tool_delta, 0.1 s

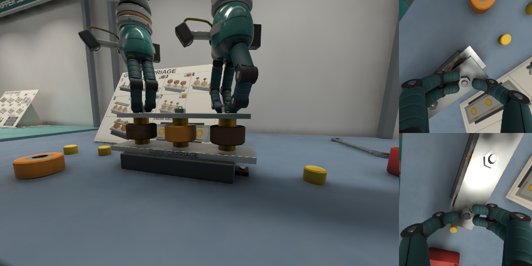R 49 1 236, 1 100 0, -14 0 99, 21, tips 0 -20 129, 12 18 130, -12 19 131. L -117 1 288, 1 100 0, -49 0 87, 19, tips 0 19 129, 12 -17 130, -12 -17 130. Base. Camera 102, 0 14 99, 100 0 0

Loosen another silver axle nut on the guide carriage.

R501500500500500558502t500500500i500501500m500500500 L500500500499500558502t500500500i500500500m500500500 B500500500
